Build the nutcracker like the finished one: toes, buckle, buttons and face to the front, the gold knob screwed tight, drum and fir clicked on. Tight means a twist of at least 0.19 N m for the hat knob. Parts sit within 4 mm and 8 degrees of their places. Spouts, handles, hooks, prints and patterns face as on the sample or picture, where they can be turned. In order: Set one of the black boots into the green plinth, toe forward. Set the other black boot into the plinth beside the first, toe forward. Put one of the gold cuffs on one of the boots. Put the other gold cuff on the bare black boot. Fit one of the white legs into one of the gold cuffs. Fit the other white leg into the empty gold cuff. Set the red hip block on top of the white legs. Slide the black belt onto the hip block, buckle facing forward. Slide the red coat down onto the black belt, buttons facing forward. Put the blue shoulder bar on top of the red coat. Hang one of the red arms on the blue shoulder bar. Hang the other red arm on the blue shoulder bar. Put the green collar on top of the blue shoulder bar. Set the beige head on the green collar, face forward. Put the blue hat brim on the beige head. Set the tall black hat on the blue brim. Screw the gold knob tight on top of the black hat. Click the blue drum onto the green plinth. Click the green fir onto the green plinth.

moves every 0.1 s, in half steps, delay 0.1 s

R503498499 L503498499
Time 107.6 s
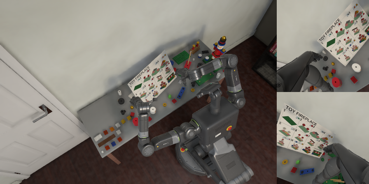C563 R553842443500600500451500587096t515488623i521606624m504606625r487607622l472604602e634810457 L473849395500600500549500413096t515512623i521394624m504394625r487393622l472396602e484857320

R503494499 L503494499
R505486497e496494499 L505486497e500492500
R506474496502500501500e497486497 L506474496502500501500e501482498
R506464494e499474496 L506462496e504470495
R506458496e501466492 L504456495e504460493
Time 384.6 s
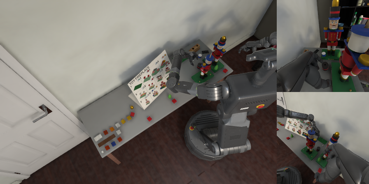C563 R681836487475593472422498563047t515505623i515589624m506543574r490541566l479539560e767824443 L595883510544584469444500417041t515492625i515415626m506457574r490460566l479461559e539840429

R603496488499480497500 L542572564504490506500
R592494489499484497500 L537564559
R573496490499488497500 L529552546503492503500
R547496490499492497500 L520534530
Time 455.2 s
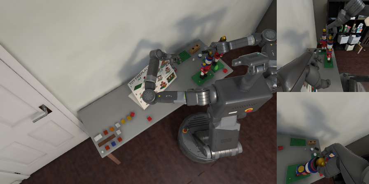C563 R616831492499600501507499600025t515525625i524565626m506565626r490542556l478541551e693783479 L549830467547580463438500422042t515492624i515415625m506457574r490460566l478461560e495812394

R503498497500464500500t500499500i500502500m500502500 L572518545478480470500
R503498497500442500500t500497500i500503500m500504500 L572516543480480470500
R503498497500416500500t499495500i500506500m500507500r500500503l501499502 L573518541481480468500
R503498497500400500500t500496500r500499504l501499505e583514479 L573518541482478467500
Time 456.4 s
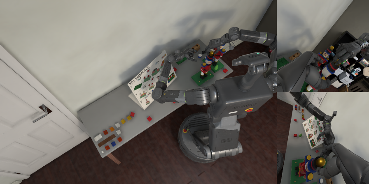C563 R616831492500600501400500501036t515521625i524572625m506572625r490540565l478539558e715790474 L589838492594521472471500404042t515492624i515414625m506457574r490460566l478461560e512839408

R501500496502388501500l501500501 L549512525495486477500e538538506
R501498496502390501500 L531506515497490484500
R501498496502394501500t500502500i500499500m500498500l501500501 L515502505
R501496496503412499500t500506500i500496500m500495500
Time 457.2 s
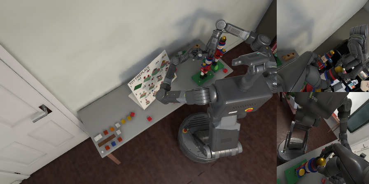C563 R615831492499600500458500409027t516526625i524568625m506567626r490540566l479539560e689797480 L597840497598507479479500402042t515492624i515414625m506457574r490460566l478461560e519847409

R503498497502510501500i500495500
R503500499500530500500i500493499e530496497
R503498499500546500500i500495500
R503498499500572500500t501511498i499496499m500496499r500500499l500500499
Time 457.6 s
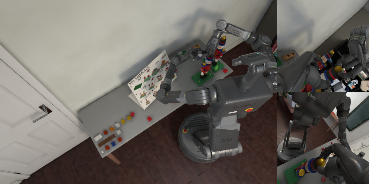C563 R616831492499600501449500414026t514524625i524563626m506566626r490540566l479539560e690797480 L597840497598507479479500402042t515492624i515414625m506457574r490460566l478461560e519847409

R503500499500592500500t503521495i498493498m500491497r500500497l500500497
R504500499499608502500t504528491i497488495m499488495
R504498499499614502500t504524492i498488496m499490496r500500497e590482475
R503498499499612502500r500500497l501500498
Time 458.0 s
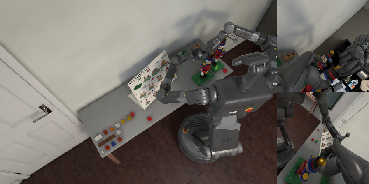C563 R616831492500600501408500460022t514527624i524564626m506565625r490540563l479540557e705797477 L597840497598507479479500402042t515492624i515414625m506457574r490460566l478461560e519847409

R501496498499604502500t503524492i498486495m500489495l501501498
R501498498499600502500r500500497l501501498
R501498498499598502500r500500497l500500498e510478495 Le500498500
R501498498499598502500
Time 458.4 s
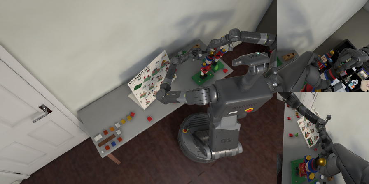C563 R616831492500600501404499528022t515527624i525563626m506565625r490540560l479540555e716791474 L597840497598507479479500402042t515492624i515414625m506457574r490460566l478461560e519847410

R500496500499604502500m500489496r500501497l500500498
R500496500499608502500
R500496500499608502500
R501496498499604502500t504524492r499501499l500501498
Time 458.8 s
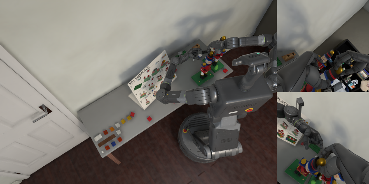C563 R616831492499600500445499583022t514527624i525563626m506565625r491541558l479540553e711788475 L597840497598507479479500402042t515492624i515414625m506457574r490460566l478461560e519847410

R503496499500588500500
R503496499500570500500e435486512
R503496499500548500500r500501499l500501499
R503496499500532500500t503518495i498490497m500492497
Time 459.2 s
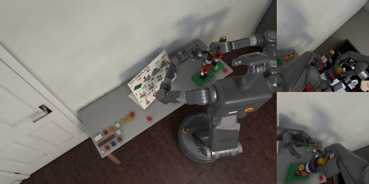C563 R616831492499600501497499600022t515527624i525563626m506565625r490542557l478541551e697786479 L597840497598507479479500402042t515492624i515414625m506457574r490460566l478461560e519847410

R503496499500518500500t503517495r500501499
Re492486499
R503496499500504500500r500501500
hold
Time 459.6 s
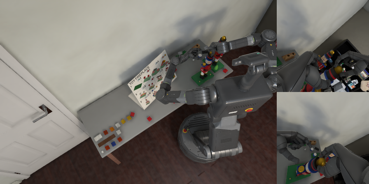C563 R616831492499600501508499600022t515527624i525564626m506565625r490542556l478542551e693785479 L597840497598507479479500402042t515492624i515414625m506457574r490460566l478461560e519847410

hold
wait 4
L505498497
hold
hold
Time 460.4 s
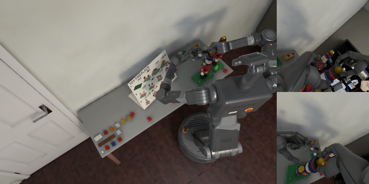C563 R616831492499600501509499600022t515527624i525564626m507565625r490543556l478542551e693784479 L597840497598507479479500402042t515492624i515414625m506457574r490460566l478461560e519847410

hold
Rt501510498i498494499m500496499
Rt500501500i500499500m500499500
Rt500499500i500501500m500501500
Rt500499500i500502500m500502500
Rt500499500m500502500
Rt500498500i500503500m500503500
Rt500494499i500508499m500507499r500499502l500499501
Rt500494499r500500504l501498505
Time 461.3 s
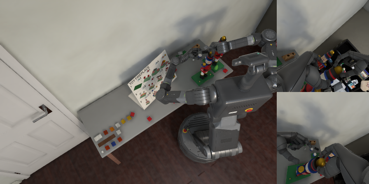C563 R616831492499600501509499600030t515523625i525567626m507568625r490543556l478542551e693784479 L597840496598507479479500402042t515492624i515414625m506457574r490460566l478461560e519847410

Rt500497500m500504500r500499504l500498504
Rt500500501i499501500r500498506l501498506
Rt500502500i499500500r500498505
Rr500500503l501499504
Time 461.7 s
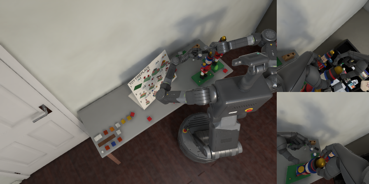C563 R616831492499600501509499600039t515519625i524574625m507573625r490541562l478539556e693784479 L597840497598507479479500402042t515492624i515414625m506457574r490460566l478461560e519847410

Rr500500502
Rr500500502
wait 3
R503500497
hold
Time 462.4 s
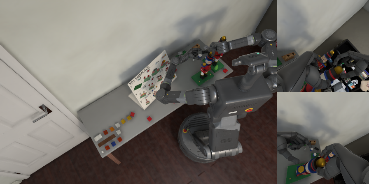C563 R616831492499600501509499600038t515521624i524573625m507573625r490541566l479539559e693784479 L597840497598507479479500402042t515492624i515414625m506457574r490460566l478461560e519847410

hold
hold
R501498496500488500500t500501500m500499500 L530500491
R501498496500474500500t500508499i500496500m500496499r500500499l500501499 L558502485
R503498497500452500500t500503500i500499500m500498500r500499500l500501500 L574502480501500498500
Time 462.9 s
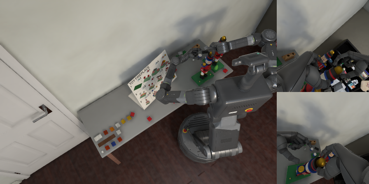C563 R616832492499600501507499600038t515521624i524573625m507573625r490541566l479539559e693784479 L598840496598507480480500402042t515492624i515414625m506457574r490460566l478461560e519847410

R505498497500432500500t501513498i499493499m500494498r500500498l500501499e565500488 L566502484
R503498497500408500500t500497501i500501500m500501501r500500501l500500501 L553502486
R503498497503394499500t499495501 L539500490t500497500i500503500
R503498499502392501500t499492501m500503501 L523500495t500492500i500509500
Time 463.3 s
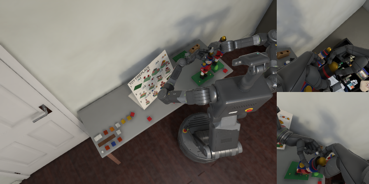C563 R616832492499600500464500593027t516528624i523569625m507569624r490540565l479540558e704784477 L611841493598506479479500402042t515492624i515414625m506457574r490460566l478461560e523849411

R503498499502396501500t499496500e560506478 L514500496t500488500i500512500
R500498500499400502500t500499500 Lt500489500i500511500
R499498497500402500500t500501500 L503498497t500492500i500505500
R499498497500404500500 Lt501497499i501506499l501500499
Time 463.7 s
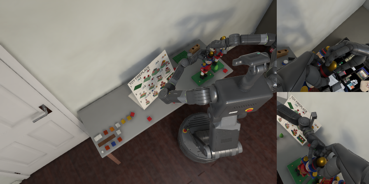C563 R616832492500600501412500548037t515521624i523572625m507572625r490541566l479539559e716787473 L615841493598507480479500402028t515483625i515425625m506457574r490460566l478461560e524850412

R498496499502402501500e480522510 Lt502485497i503517496m500500497r500500497l501500498
R500498500502402501500 Lt503474493i504528491l501500497
R501498498502394501500 Lt503471492i504529491m500500497r500500497
R501498496500388500500e418522525 L501496498t503468491i504530490m500500497r500500497l501500497
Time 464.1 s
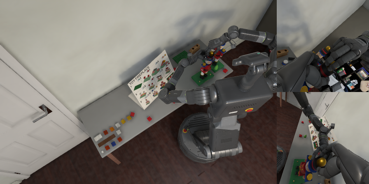C563 R616832492500600501401500485036t515521625i523572625m507572625r490541566l479539559e713791475 L615842493598507480480500402026t515482624i516427625m506457572r490460564l479461558e524850412

R499496496500386500500 Lm500500497r500500497
R499496496502392501500t500502500i500499500m500498500 Lm500500497r500500497l500500498
R501500496503410499500t500506500i500496500m500495500 Lm500500497r500500497l500500498
R501498496503432499500m500495500e434490508
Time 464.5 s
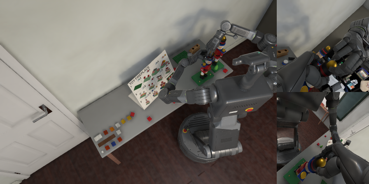C563 R616831492499600501437499422035t515522625i523572625m507572625r490541566l479539559e697795479 L615842493598507479479500402025t515482624i517427625m506457568r490460561l479461555e524849412

R503498497501454498500t500501500i500496500m500494500 Lm500500497r500499497l500499498
R503498497501472498500t499499500i500496500m500494500
Ri500496500
Ri500496500m500500499 Lt503469491m500499498r499499499l500499498
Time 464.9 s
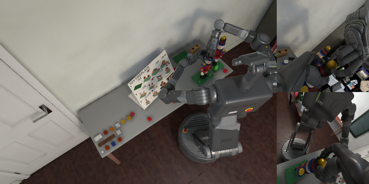C563 R616831491499600500469500405028t516523625i523567625m507566626r490541566l479539559e687794480 L614842493598507480480500402025t515482624i517427625m507456565r491460558l479460553e524850412

R503500499502510501500i500496500
R503500499502520501500i500496500
R503498499500536500500i500495500 Lm500499499r500499499l500499499
R503498499500552500500t500511498i500497499m500497499
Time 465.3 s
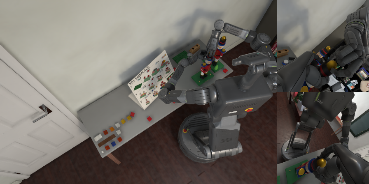C563 R616832491499600501465501406027t515523625i524563625m507566625r490541566l479539559e688794480 L614842493598507480480500402025t515482624i517427625m507456563r490459557l478459551e524850412

R503498499499574502500t502520495i499494498m499493498r500500497l500500497e570500492
R503498499499594502500t503521494i498493497m499492497l501500497 Lt503470492r500498499
R503498499499606502500t504521494i498491497m499491497
R503498499499610502500t504522493i498489496m500489496r500500497l501501498e583480477
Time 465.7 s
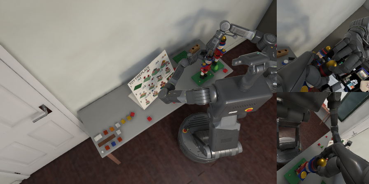C563 R616832492500600501427500432023t514526624i524562625m506566625r490541564l479539557e700794478 L615842493598507479479500402026t515481624i517427625m506455563r490458556l478458551e524850412

R503498499499608502500t504523492i498487495m500488495l501500498 Lt503471492i502529491
R501498498499602502500t504526491i498486495m500487495r500500497l500500498
R501498498499590502500t504530489i497484494m499485494r500500497l500500498
R501496498499574502500l500500498 Lt505473493i505528492
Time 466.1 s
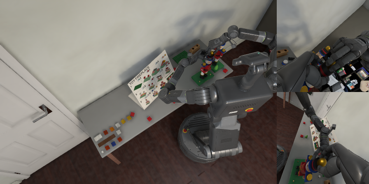C563 R616832492500600501400500498022t515527624i524562625m506565625r490540561l479540555e715789474 L615841493598507479479500402026t514481624i514427625m506455563r490457555l478458550e524850412

R501496498499558502500t504523493i497488496m499488496r500501497l500501498 Lt505475494i505526493
R501496498500542500500t505520494i498489496m500489496l500501498 Lt504477495i504525494
R501498498500528500500t506522493i498488495m500488495r499501498e498484499 Lt503478495i502524494
R501498498500516500500t505522493i498488496r499501498l500501499 Lt503479495i502523494
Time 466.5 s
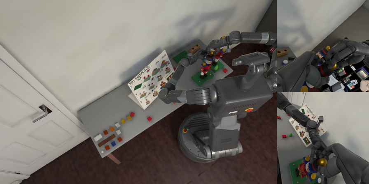C563 R616832492499600501408498538022t514527624i524562625m506565625r491541558l479540552e717784473 L615842493598507479479500402026t516481624i516427625m506455563r490457555l478458550e524850412

R501498498500510500500t505525491i497486495m500487494l500501499 Lt503481496i503520495
Rt505528490i497485495m500486494r500501499 Lt503483497i503518496
Rt505529489i497484494m500485494r500502499
Lt503481496i502520495
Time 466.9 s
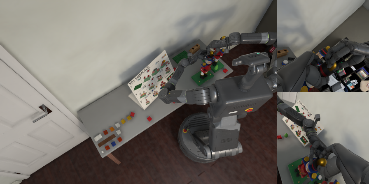C563 R616832492499600501411499545022t515527624i524562625m506565625r490542556l478542551e717783473 L615841493598507479479500402026t515482624i515427626m506455563r490457555l478458550e524850412

Lt503479495i503522494
Lt503477495i503523494
Li503524493
Lt503476495i503525493
hold
Li504524493
Rt506528490 Lt504477495i504523494
Lt504478495
Lt503478495
hold
L499496497t503477495
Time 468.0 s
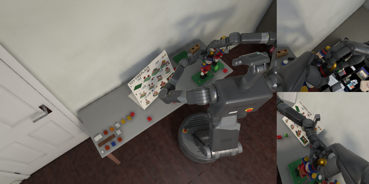C563 R616832492499600501411499545022t515527624i524563625m507565625r490543556l478542551e717783473 L615841493598507479479500402026t515482624i515427626m506455563r490457555l478458550e524850412

Li503524493
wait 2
Rt503516496i499491497m499492497 L499498497
Rt500501500i500499500m500499500
Rt500499500i500501500m500501500
Rt500499500i499502500m500502500
Rt500498500i499502500m500502500
R503498499t500497500i499502500m500502500
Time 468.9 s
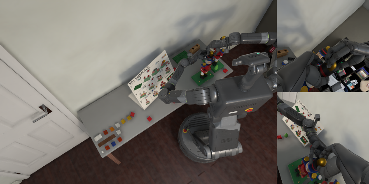C563 R616832492499600501411499545027t515525624i524565626m507568625r490543556l478542551e716783473 L615841493598507480479500402026t515482624i514427625m506455563r490457555l478458550e524850412

Rt500494500i500508500m500507500r500499502l500499501
Ri500509500m500507500r500498506l501498505
Rt500497500i500508499m500504500r500498504l500499504
Ri500502500r500497504l500499503
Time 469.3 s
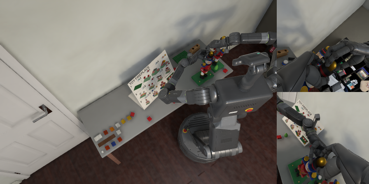C563 R616832492499600501411499545039t515520624i524573626m507575625r490542559l478540554e717783473 L615841493598507480479500402026t515482624i514427625m506455563r490457555l478458550e524850412

Ri500499500m500498500r500498504l501498503
Rt500501500l501498503
hold
Rr500500502l500500502
